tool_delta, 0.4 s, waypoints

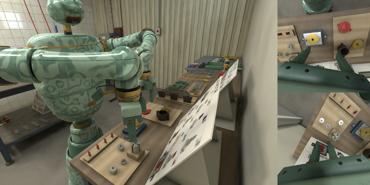R -35 275 342, 0 100 0, -20 0 98, 24. L 10 296 593, 0 100 -1, 81 1 59, 84. Base. Camera 433, -2 38 93, 100 5 0

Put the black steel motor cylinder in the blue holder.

R500500500 L487594538500501593500 B500501500
